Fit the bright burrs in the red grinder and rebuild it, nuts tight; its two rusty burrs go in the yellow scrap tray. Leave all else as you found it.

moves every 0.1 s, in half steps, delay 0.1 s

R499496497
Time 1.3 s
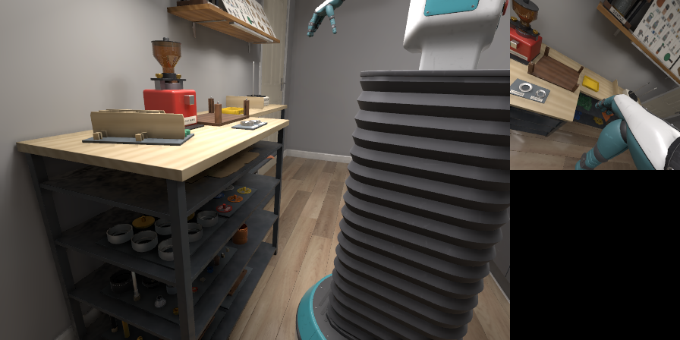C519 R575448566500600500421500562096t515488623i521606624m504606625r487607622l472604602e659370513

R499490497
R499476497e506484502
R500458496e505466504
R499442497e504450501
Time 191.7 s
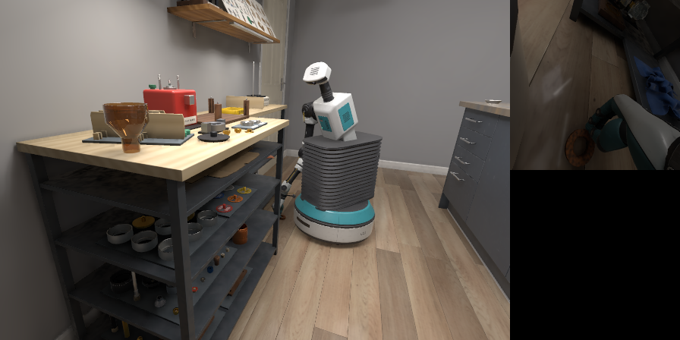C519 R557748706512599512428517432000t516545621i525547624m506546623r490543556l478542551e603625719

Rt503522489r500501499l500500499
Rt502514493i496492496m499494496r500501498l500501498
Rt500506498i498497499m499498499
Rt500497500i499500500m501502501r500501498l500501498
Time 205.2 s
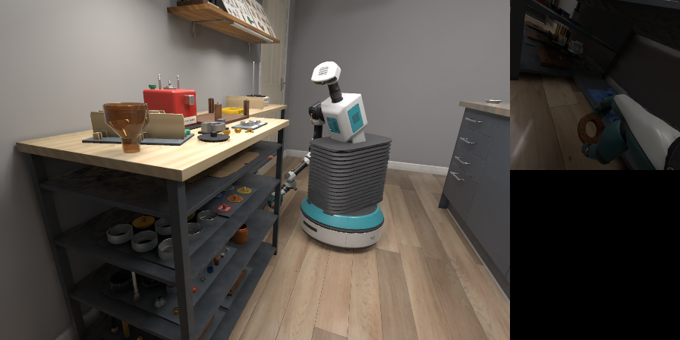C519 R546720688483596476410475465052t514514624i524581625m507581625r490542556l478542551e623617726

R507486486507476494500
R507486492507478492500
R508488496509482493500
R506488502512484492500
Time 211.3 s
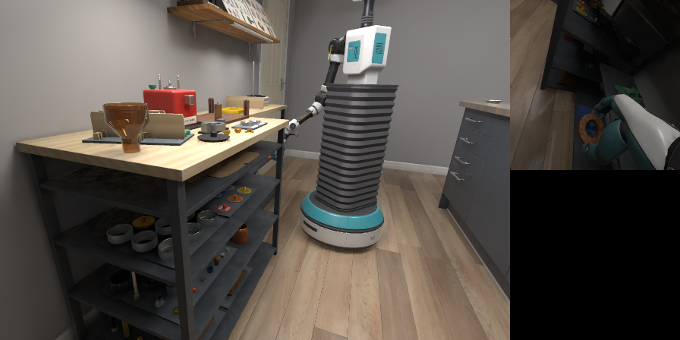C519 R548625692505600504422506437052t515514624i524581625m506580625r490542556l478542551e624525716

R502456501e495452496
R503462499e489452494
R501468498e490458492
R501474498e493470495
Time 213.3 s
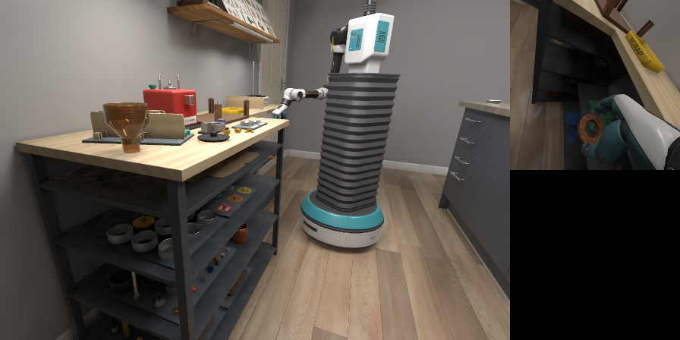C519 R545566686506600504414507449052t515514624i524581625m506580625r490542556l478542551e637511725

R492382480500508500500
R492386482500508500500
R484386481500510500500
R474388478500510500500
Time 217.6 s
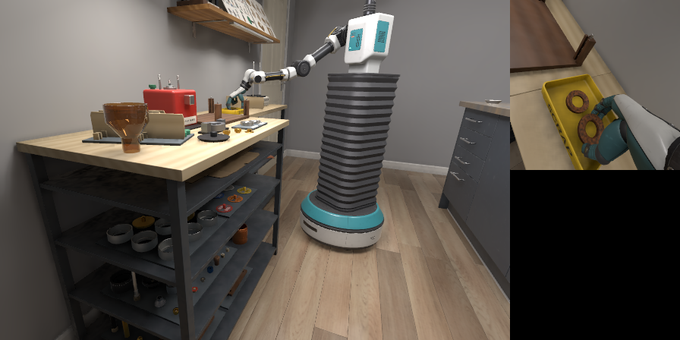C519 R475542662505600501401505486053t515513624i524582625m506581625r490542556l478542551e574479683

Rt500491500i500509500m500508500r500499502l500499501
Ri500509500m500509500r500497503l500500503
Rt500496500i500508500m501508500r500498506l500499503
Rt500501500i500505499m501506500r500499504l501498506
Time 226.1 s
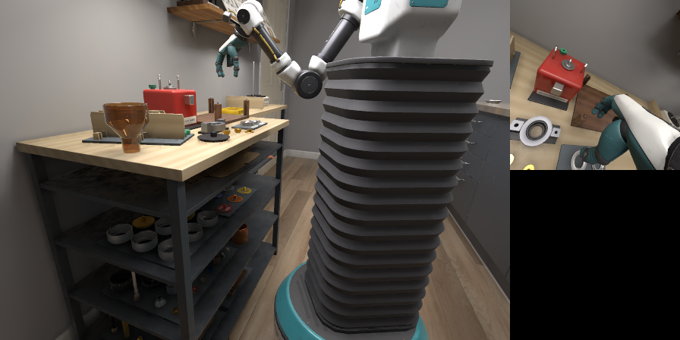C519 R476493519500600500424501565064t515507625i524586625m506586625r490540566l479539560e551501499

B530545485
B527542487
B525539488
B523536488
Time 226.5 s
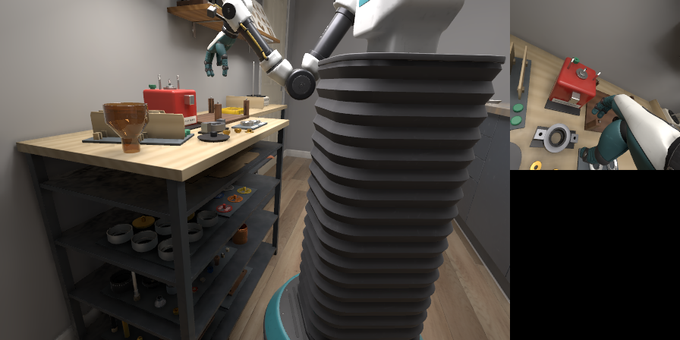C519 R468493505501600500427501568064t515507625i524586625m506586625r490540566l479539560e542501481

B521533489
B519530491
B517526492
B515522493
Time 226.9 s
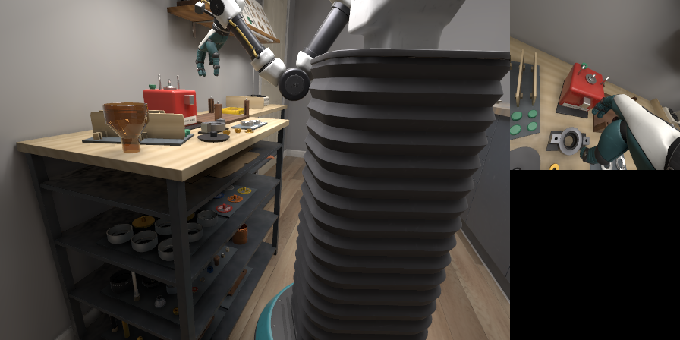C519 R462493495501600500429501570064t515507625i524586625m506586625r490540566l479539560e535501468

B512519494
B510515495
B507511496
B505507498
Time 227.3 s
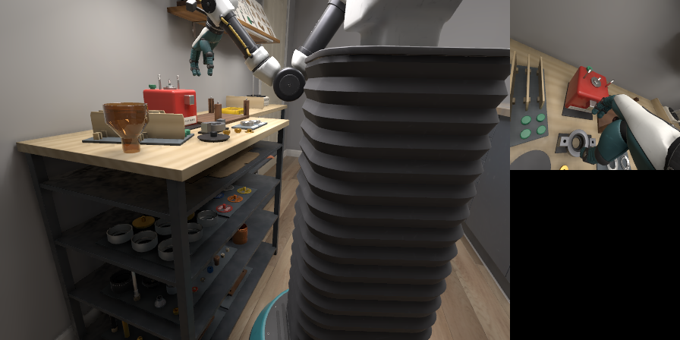C519 R459493489500600500430501572064t515507625i524586625m506586625r490540566l479539560e530501461

hold
hold
hold
hold
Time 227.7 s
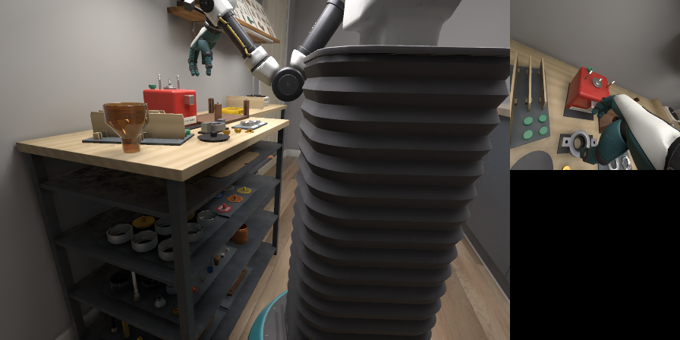C519 R458493489500600500430501572064t515507625i524586625m506586625r490540566l479539560e529501459

hold
hold
R509498505500504500500
R521502518500508500500
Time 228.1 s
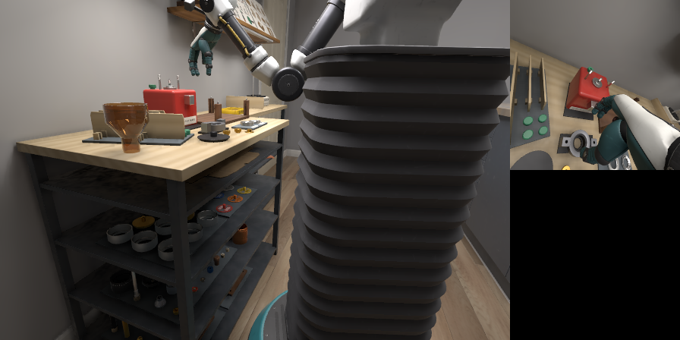C519 R458493489500600500430501572064t515507625i524586625m506586625r490540566l479539560e529501459

R537518537500516500500
R549536552500522500500
R558552562502526501500
R560556563502528501500
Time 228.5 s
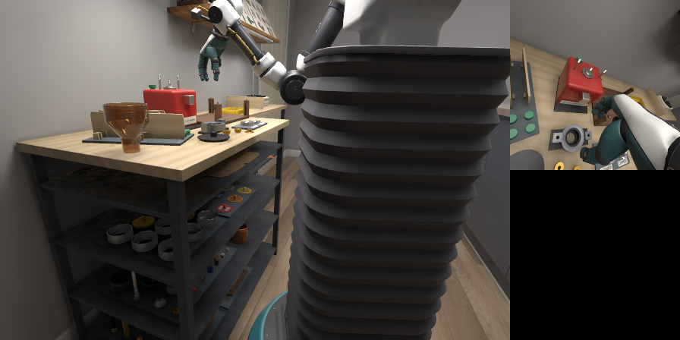C519 R465499497501600500439501580064t515507625i524586625m506586625r490540566l479539560e536504467

R562558563502528501500
R561556565500528500500
R561556565500528500500
R561558565500530500500
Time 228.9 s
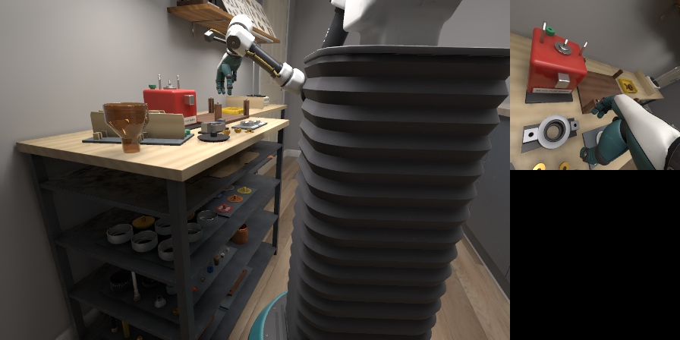C519 R477511511500600500456500590064t515507625i524586625m506586625r490540566l479539560e555505484

R561558565502530501500
R559558565502528501500
R558556562502526501500
R553554558500526500500
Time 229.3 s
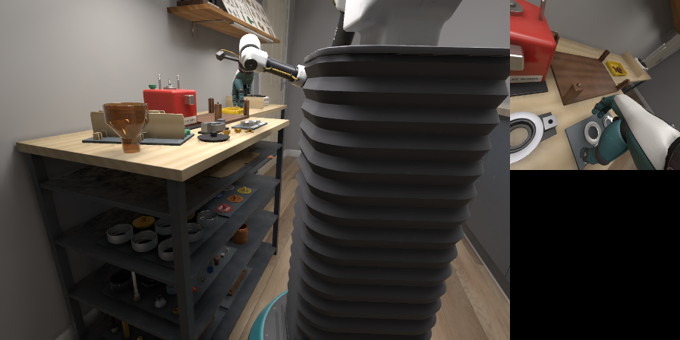C519 R489523524500600501474499597064t515507625i524586625m506586625r490540566l479539560e573496501

R537548539500518500500
R518540520500510500500
R507524505
hold
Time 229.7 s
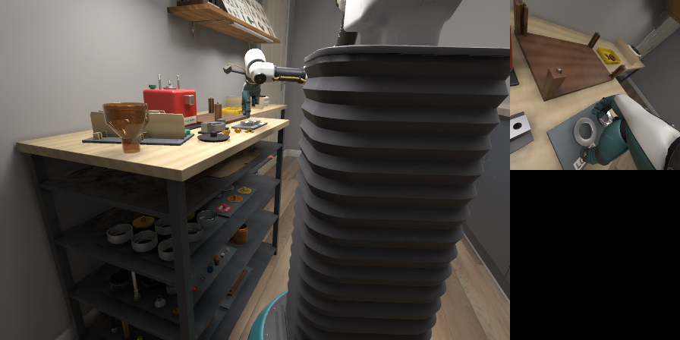C519 R496533532500600500485500599064t515507625i524586625m506586625r490540566l479539560e581489508

R499498497
hold
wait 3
R496498499
hold
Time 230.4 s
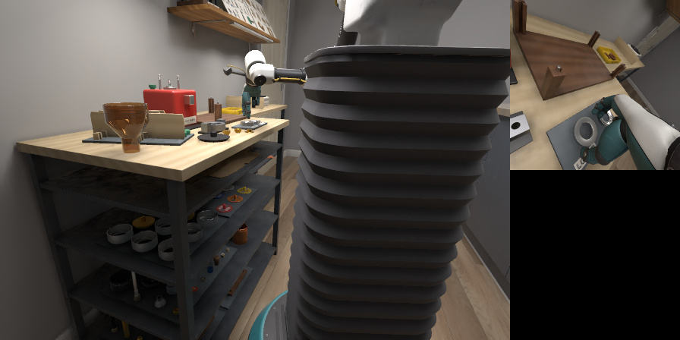C519 R496533532500600500485500599064t515507625i524586625m506586625r490540566l479539560e581490508

hold
hold
R499504502
R500512504501502498500
R500520504
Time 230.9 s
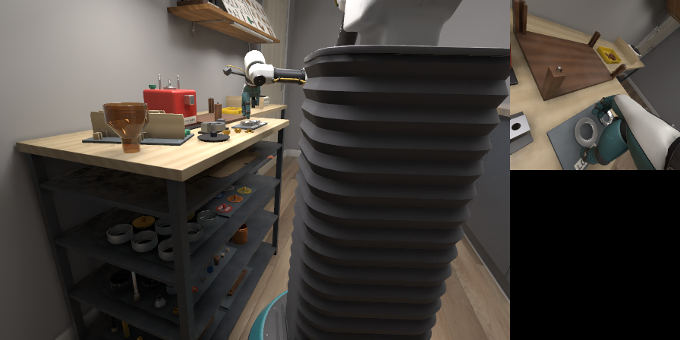C519 R496534532500600500485500599064t515507625i524586625m506586625r490540566l479539560e581490508

R500522500
R499522497
R499520497
R499512497
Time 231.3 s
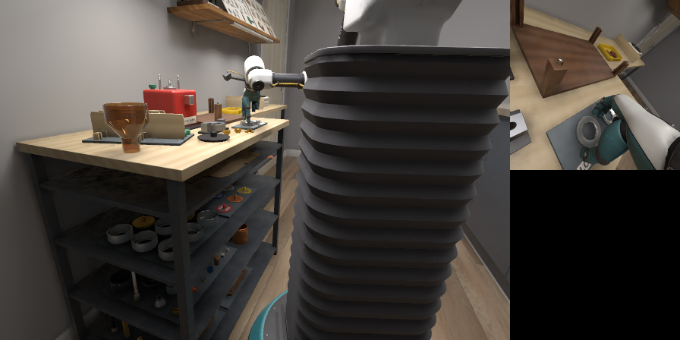C519 R496539533501600500486500599064t515507625i524586625m506586625r490540566l479539560e581493504

hold
hold
hold
Rt500511500i500487500m500488500
hold
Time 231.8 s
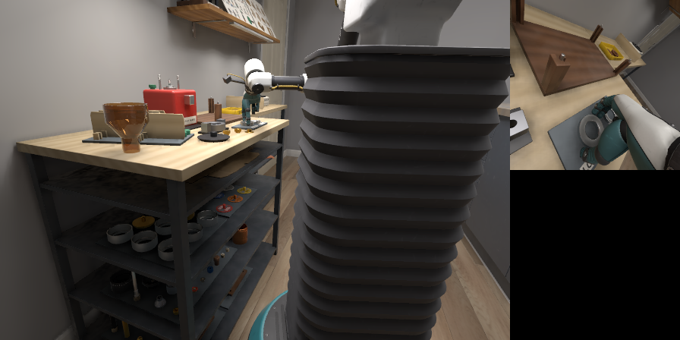C519 R496540533501600501486500599064t515507625i524586625m506586625r490540566l479539560e581494503

Rt500511500i500488500m500488500
Rt501507499i499498500m500499499
Rt502524496i499492499m500493497r500501498l500500498
Rt503539491i498485497m499486495r500500497l501500497
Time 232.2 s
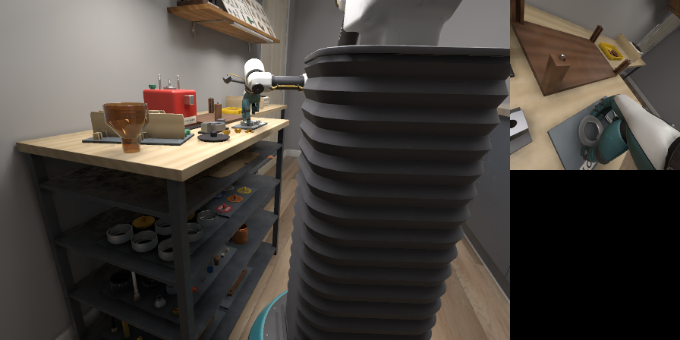C519 R496540533501600501486500599054t515510625i524579626m506580626r490540566l479539560e581494503

R498488499t503540489i498481496m499482494
R499472497t503541488i498477495m499479494r500500497l501501497
R486456486502492501500r500500497
R469446467502480501500l500500498
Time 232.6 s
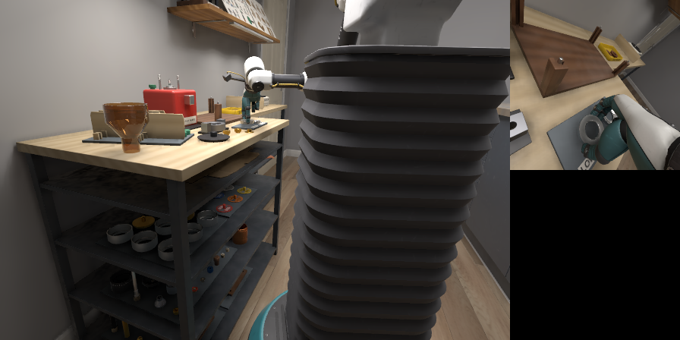C519 R496538533501600501486499599051t515513624i525580625m505580625r490540562l479540556e581493504

R451448448500468500500r500500497l500500498
R440460437500462500500
R437478434500460500500r500501497l500501498
R437486434500458500500
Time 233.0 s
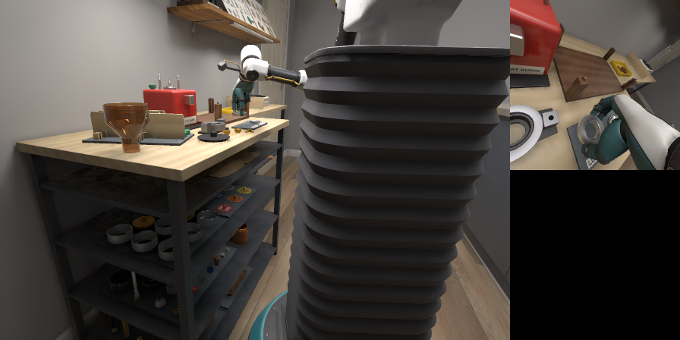C519 R487529523500600501465499594051t515513624i525579625m505580625r490540559l479540554e576497500

R437490434500458500500
R437492434500458500500m501479494r499501499l500501498
R439494435500460500500
R443494436500462500500
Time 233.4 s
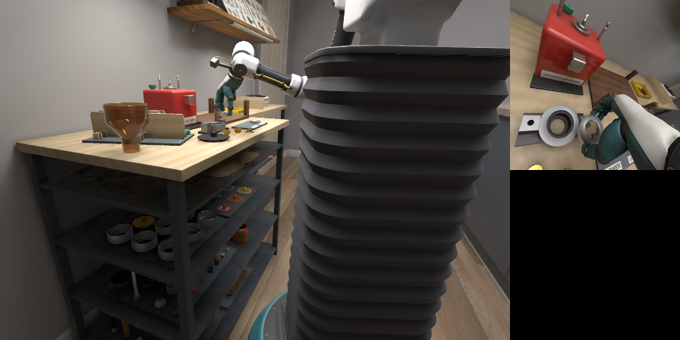C519 R474528510500600501439499580051t515513624i525579625m506580625r490541557l478541552e566505485

R453502449500468500500i496478495r500501499
R469516467500480500500
R488522485500492500500
R498512493499498502500
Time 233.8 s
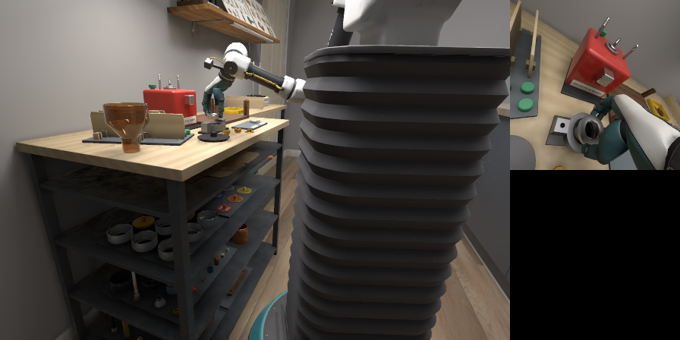C519 R466530501501600501426500567051t515513624i524579625m506580625r490542556l478542551e559509475

hold
hold
hold
hold
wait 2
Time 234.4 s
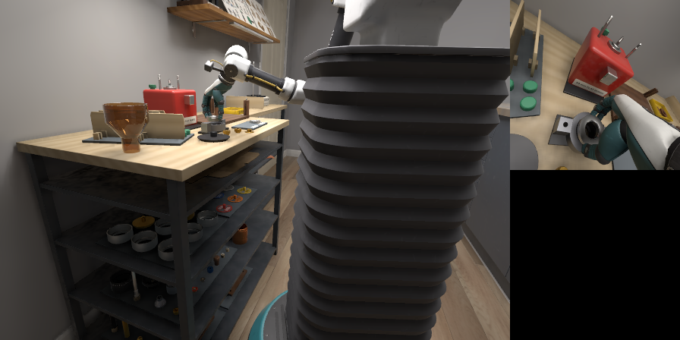C519 R466532501500600501425499567051t515513624i524579625m506580625r490542556l478542551e560509474

R502496501
hold
hold
hold
R499500497
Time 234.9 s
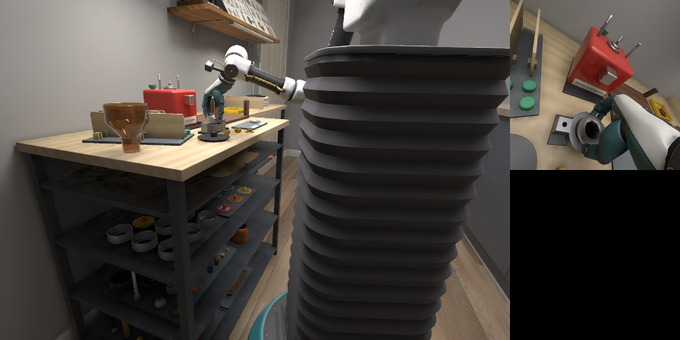C519 R466532501500600501425499567051t515513624i524579625m506580625r490542556l478542551e560509475

R496504499498498499500
R496508500
R497508501
R500510500
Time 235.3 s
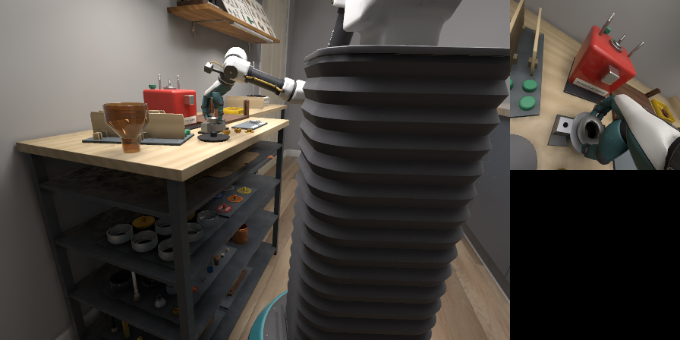C519 R465533502500600500425500566051t515513624i524579625m506580625r490542556l478542551e560509475

R501510498
hold
hold
R501496498
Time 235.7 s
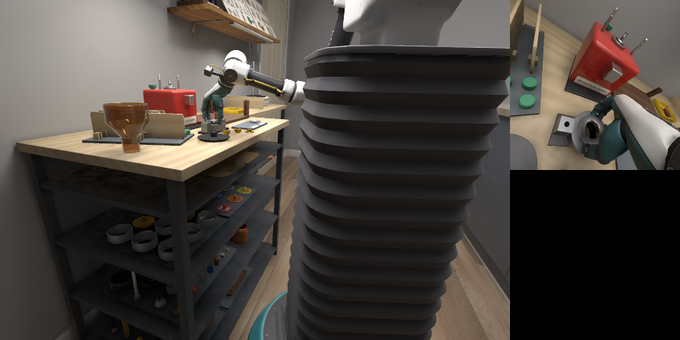C519 R465535502500600500425500566051t515513624i524579625m506580625r490542556l478542551e560509475

hold
hold
R501498498t502522497i498488499m500489498
R501496498t499500500i500500501m500499500
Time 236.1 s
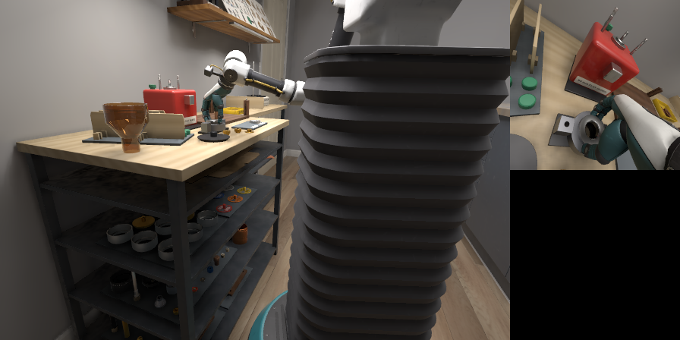C519 R465535502500600500425500566052t515513625i524579625m506580625r490542556l478542551e560509475

Rt500498500i500502500m500502500
Rt500496500i500504500m500504500
Rt500490499i500510499m500510500r500499502l500499501
Ri499510499m500510499r500497503l501497503
Rt500496500i499504500m500504500r500499506l501498505
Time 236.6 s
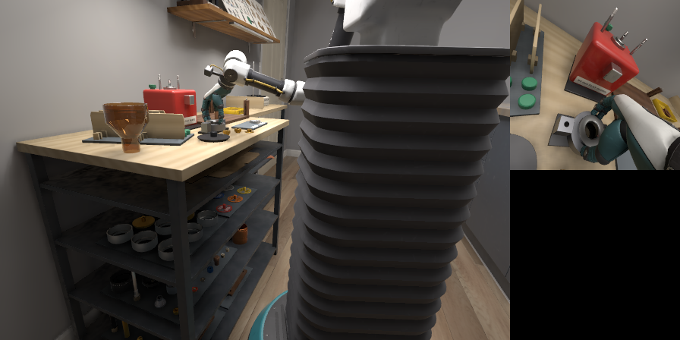C519 R465535502500600500425500566062t515508625i524585626m506585625r490542556l478541551e560509475

Rt501501500i499499500m500499500r500499504
Rt501503500r500500503l500500502
Rr500500502l500500502
R503488499500502500500r500500502
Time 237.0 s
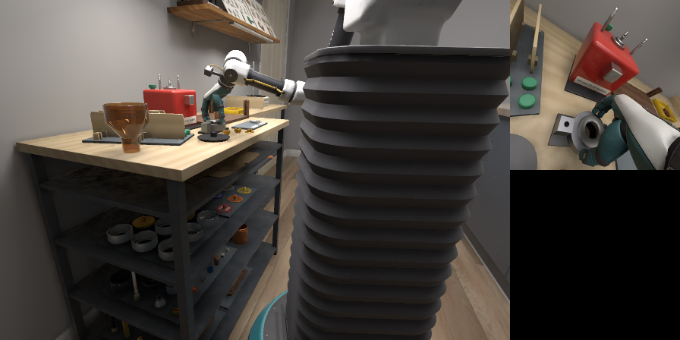C519 R465535502500600500425500566069t515505624i523588625m506588625r490540562l479539556e560509475

R508472503500504500500t500501500r500500502
R522462510500512500500r500500502l500500502
R541468522500524500500r500500502
R557480530500534500500r500500502
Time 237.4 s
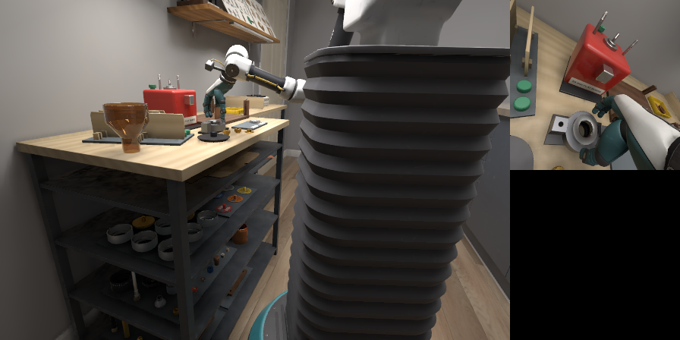C519 R468531503500600500429500570068t515506624i523588625m506588625r490540564l478539558e561508477

R564492534501538498500l501500501
R562498535501538498500
R558500539501538498500
R556498540500538500500
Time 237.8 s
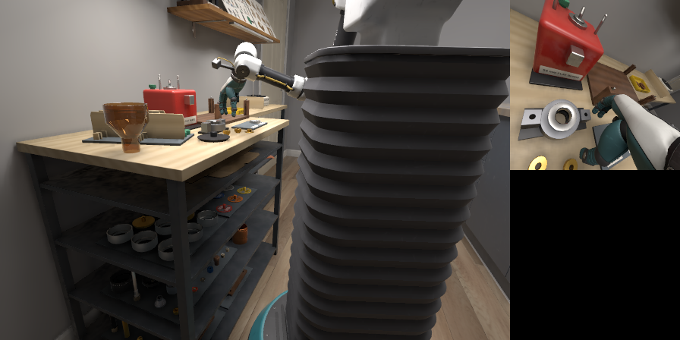C519 R480529511500600500449500586068t515506624i523588625m506588625r490540566l479539559e568506484

R555500542500538500500
R550500544503536499500
R547500547503536499500
R541498549501538498500
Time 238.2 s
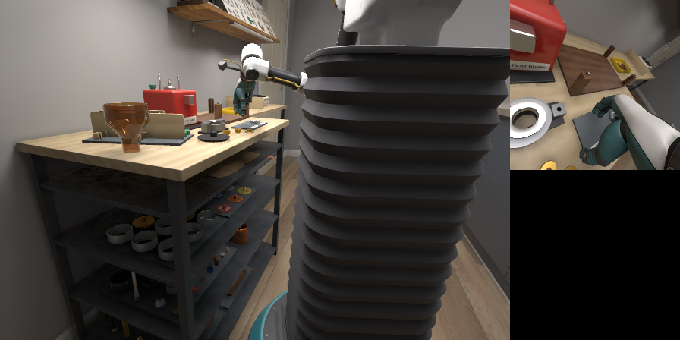C519 R491530520500600500473500596068t515506624i523588625m506588625r490540566l479539559e576501494

R538498552500538500500
R534500557500538500500
R530500562501538498500
R525498565501538498500
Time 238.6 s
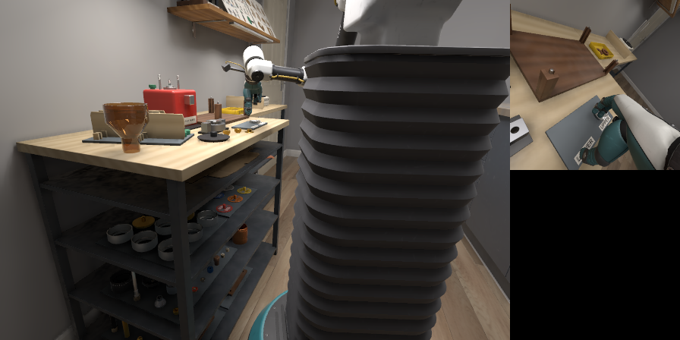C519 R498530531500600500499500600068t515506624i523588625m506588625r490540566l479539559e579492506

R523498566502538501500
R521500565502538501500
R521500565500538500500
R516506555500530500500
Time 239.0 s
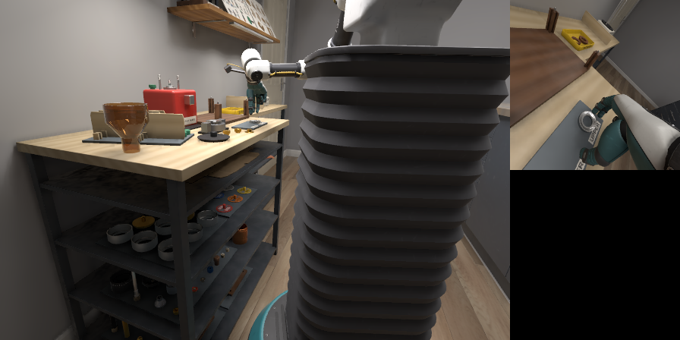C519 R503531545500600500525500597068t515506624i523588625m506588625r490540566l479539559e578482516

R510518536501520498500
R505520515
R501510503
R501500498502500501500
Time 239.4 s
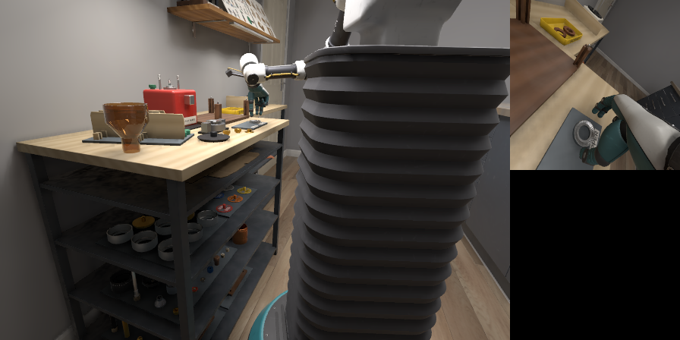C519 R505534552501600500537499593067t515506624i523588625m506588625r490540566l479539559e576481517

hold
hold
Rt500503500i500496500m500496500
Rt500511500i500495500r500500499
Rt500503500i500497500r499500500
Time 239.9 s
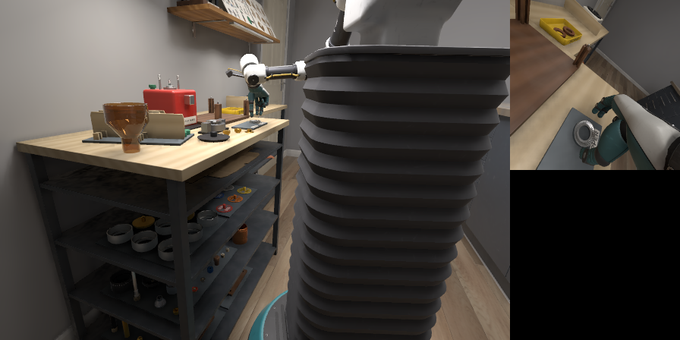C519 R505534552501600501537499593066t515506624i523587625m506588625r490540566l479539559e576482516

Rt500514499i500493500m500494499r500500499l500500499
R499500497t499497500i501500500m501500500r500500501l500500501
R499516497i500501500m500501500
R499532497l500500501
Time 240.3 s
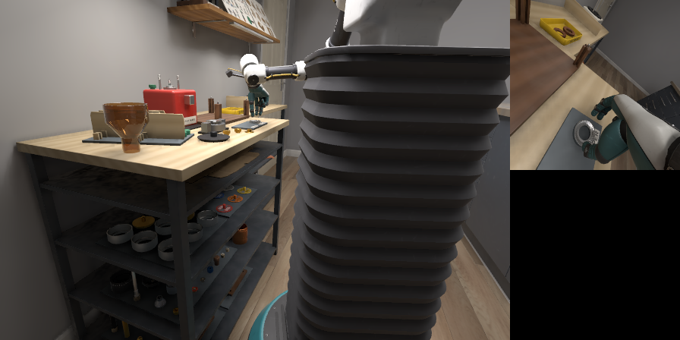C519 R505535552501600501537499593050t515517624i524581625m506582625r490540566l479539559e576482516

R501534498m500501500
R499524497
R499512497
hold
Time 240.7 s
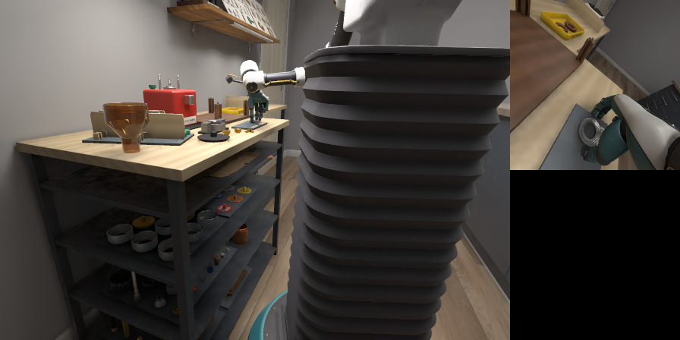C519 R505541552501600501537499593059t514510624i523584625m506584625r490540567l479539560e575487512

hold
Rt501507500i500494500m500494500
Rt501513500i500488500m500488500
Ri500488500m500488500
Rt500507500i500488500m500499500
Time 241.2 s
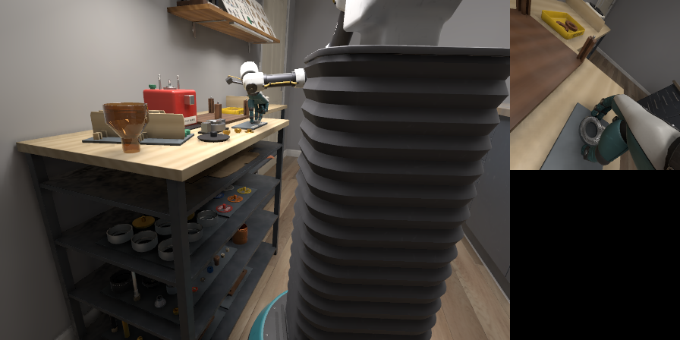C519 R505541552501600501537499593051t515513624i523579625m506579625r490540567l479539560e575488511

Rt501516498i499494499m500494498r500500498l500500498
Rt503533492i498487497m499486495r500500497l501500497
R501498498t505547483i498480494m499479492
R501490498t505545484m499480493r500500497l501501497
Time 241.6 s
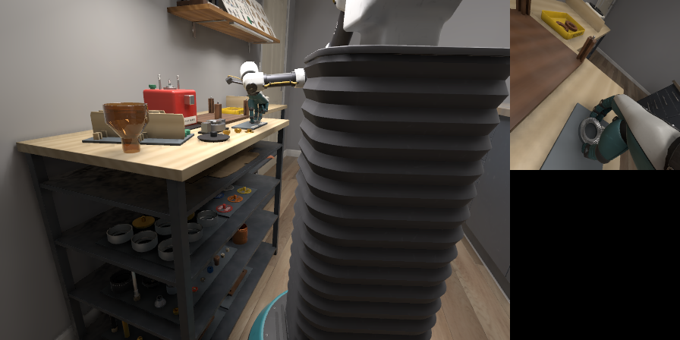C519 R505541552501600501537499593047t515514625i524576626m506577625r490540565l478539558e575488511

R500484500t505546483i497476494m500477493r500500497
R500484500l501500498
Rr500500497l500500498
hold
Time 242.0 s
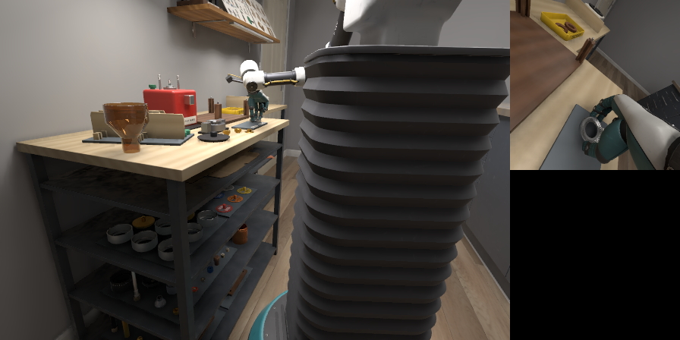C519 R505540552501600501537499593045t515517624i524577626m505577625r490540562l479540555e575486512

Rt504545483i497475493r500500497l500500498
hold
Rr500501498l500501498
R499492497
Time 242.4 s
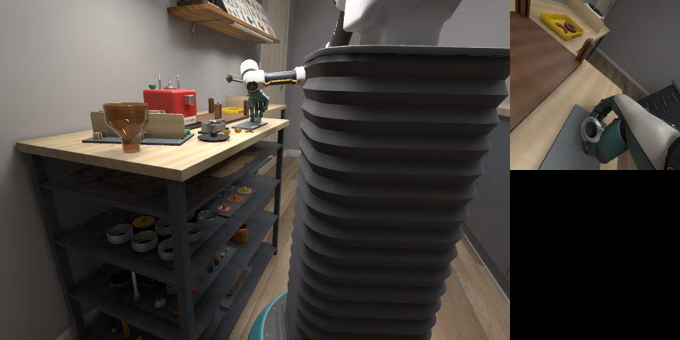C519 R505540552501600501537499593045t515517624i524576625m505577625r490540559l479540553e575486512

R495474496500498500500
R491450495500496500500r500501499l500501499
R474424490500490500500
R455410483500482500500
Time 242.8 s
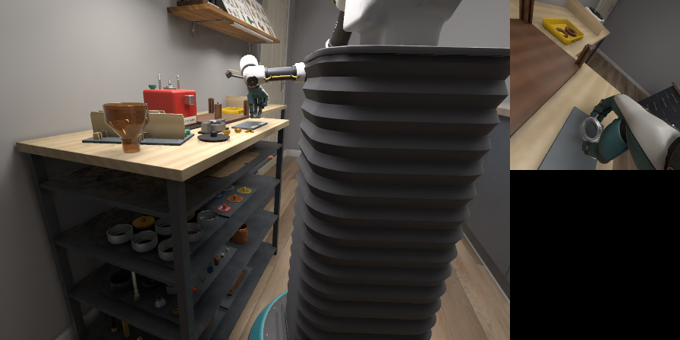C519 R504534552501600501535499593045t515517624i524576625m505577625r490541557l478541552e575483515

R434408476500474500500t503545483r499501499
R423416472500468500500
R414426468500466500500
R410434467500464500500
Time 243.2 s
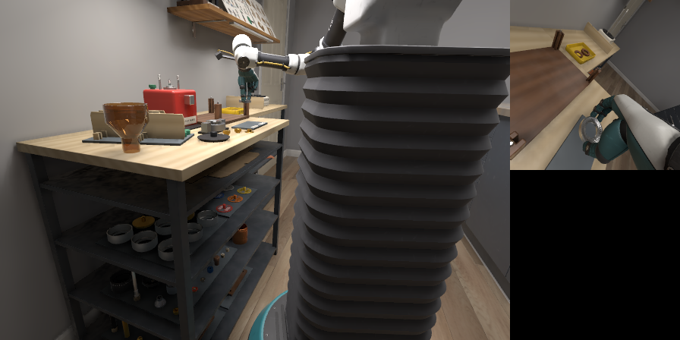C519 R491517547500600501517499598045t514517624i524576625m505577626r490542556l478541551e568482516

R406436465500462500500
R406438465501460498500
R406438465502460501500
R407438463502462501500
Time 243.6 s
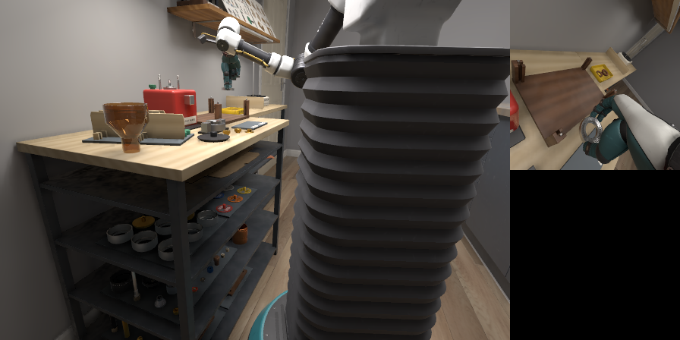C519 R472505540501600500491500600045t514517624i524576625m505577626r490542556l478541551e549490505

R409438464502462501500
R409438464500462500500
R408438466500460500500
R408438466500462500500
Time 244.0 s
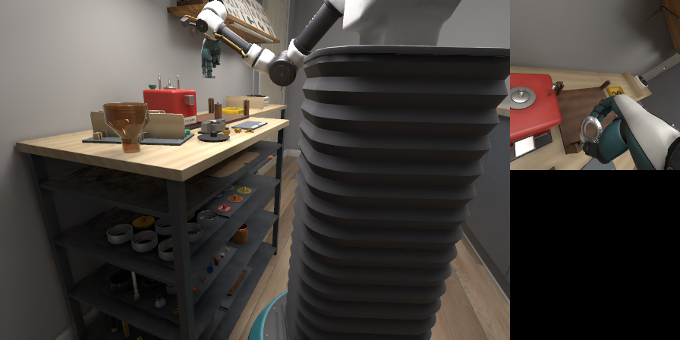C519 R453493533501600501465500594045t513517624i524576625m505577626r490542556l478541551e530488494

R409438464502462501500
R411442465502462501500
R411452465500460500500
R413470466500462500500
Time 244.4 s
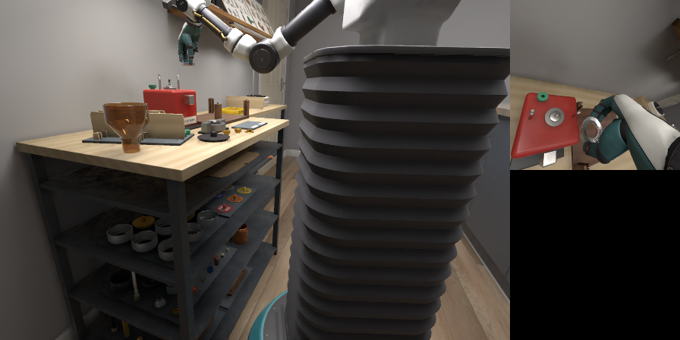C519 R434482527501600502442499581045t513517624i524576625m505577626r490542556l478541551e513480485

R426504470499468502500t506545483m501476491r500501499
R443540477501476503500
R469574486499486502500
R490592492
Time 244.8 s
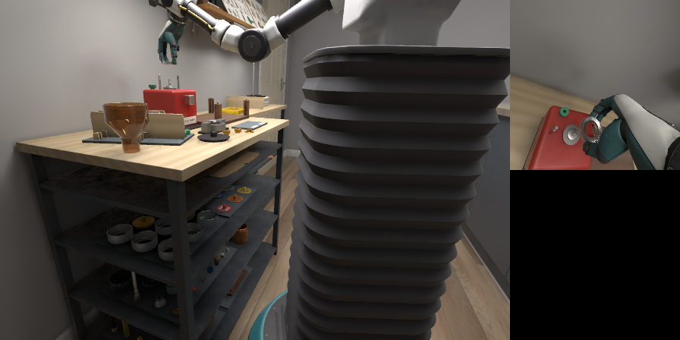C519 R420485521501600502426499567045t514517624i524576625m507577626r490543556l478541551e505472479

R501584496
R503560497
R503528499502500501500
hold
